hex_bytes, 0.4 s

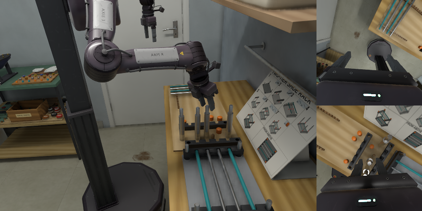R 164 463 788, 27 94 20, 59 0 -81, 39. L -69 300 1337, 0 100 0, 39 0 -92, 110. Base. Camera 634, -4 49 87, 100 8 0

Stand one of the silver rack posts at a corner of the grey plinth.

7518019D7800800800A4B800800800800800800000800800800
